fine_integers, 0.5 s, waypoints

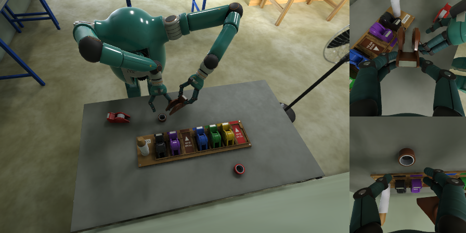R 397 106 92, 53 2 -85, -4 100 1, 68, tips 0 -43 146, 12 42 147, -12 41 147. L 402 233 166, 32 -60 -73, -88 -48 1, 38, tips 0 28 145, 12 -28 146, -12 -28 146. Base. Camera 909 72 879, -49 11 -87, 18 98 3
39744,10613,9161,-432,25834,211,6774,0,-4327,14593,1152,4171,14652,-1151,4144,14696,40219,23326,16644,22527,-13341,8761,3840,0,2791,14512,1151,-2761,14619,-1152,-2758,14608,0,0,0

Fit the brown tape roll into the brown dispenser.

40433,10494,6342,-303,25835,109,6821,0,-4348,14593,1152,4180,14654,-1152,4176,14698,40183,23301,16640,22538,-13324,8754,2339,0,538,13780,1152,-828,14041,-1151,-877,14104,6,-21,-2
